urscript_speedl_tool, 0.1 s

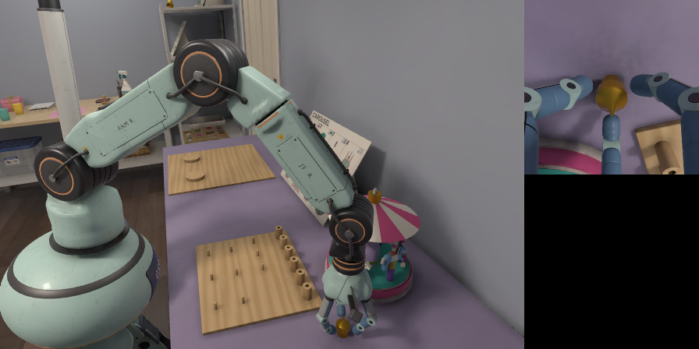R 137 582 503, -1 100 0, -83 -1 56, 40, tips 0 -28 147, 24 13 147, -24 14 146. Base. Camera 616, -2 42 91, 100 5 0

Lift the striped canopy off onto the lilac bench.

speedl(in_tool([0.000, 0.001, -0.129, 0.00, 0.00, 0.00]), a=5)
rq_move(184)
set_thumb([0.000, 0.000, 0.000])
set_index([0.000, 0.000, 0.000])
set_middle([0.000, 0.000, 0.000])
set_base([0.000, 0.000, 0.00])
